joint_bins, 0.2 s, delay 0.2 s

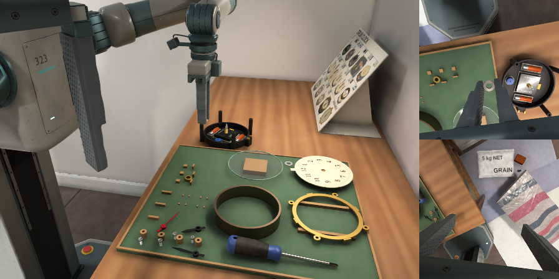R joints 150 71 -116 105 -63 116 -109, 427 -487 349, 0 0 -100, -58 -82 0, 128. L joints 104 41 -95 133 -79 85 -90, 430 156 118, -1 -1 -100, 2 100 -1, 21. Torso joints 619. Base. Camera 626 -665 508, -19 86 -48, 98 21 0

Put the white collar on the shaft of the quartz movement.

128 128 128 128 128 128 128 255 122 139 126 120 121 129 109 0 128 128 128 128
